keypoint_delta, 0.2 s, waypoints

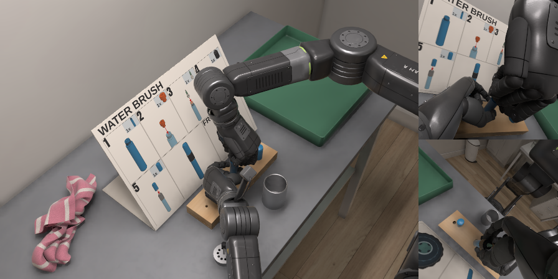R 44 875 696, -24 95 20, 83 30 -47, 21, tips 15 28 125, 24 64 126, 6 64 125, -10 40 66, -21 39 60. L 38 930 692, 42 50 75, 87 0 -49, 9, tips 15 -29 124, 15 -63 126, 6 -43 74, -10 -40 66, -22 -40 59. Camera 1008, -2 76 65, 100 2 0

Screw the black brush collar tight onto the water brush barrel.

R490501492538505513500495516t502521493i498490497m499491496r500500497l501500497 L500500500492500505509500495t501487496i503518495m500500497r500500497l501500498
